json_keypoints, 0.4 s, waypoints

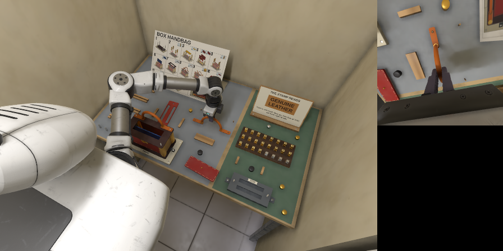R 748 -85 82, 0 0 -100, 100 0 0, 11. Base. Camera 142 -304 1007, 47 27 -84, 44 -89 -4
{"arm": {"points": [748.5, -84.5, 201.8, 732.7, -84.8, 81.8, 763.5, -85.0, 81.7]}, "base": [0.0, 0.0, 0.000]}

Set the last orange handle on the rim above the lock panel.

{"arm": {"points": [725.1, -63.3, 343.4, 714.8, -63.6, 223.5, 734.8, -63.7, 223.4]}, "base": [0.1, 0.0, 0.000]}
